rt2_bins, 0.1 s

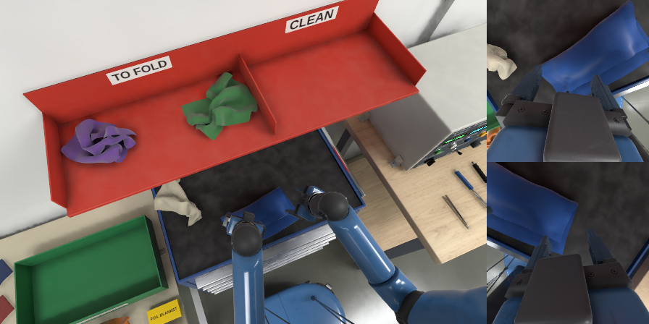R 469 -98 71, 44 12 -89, 64 -73 22, 70. L 469 86 73, 43 -12 -90, -58 -79 -18, 94. Base. Camera 238 157 991, 42 -14 -90, -37 -93 -2

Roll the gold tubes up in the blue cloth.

0 129 126 128 124 133 139 66 129 125 128 131 133 118 0 128 128 128
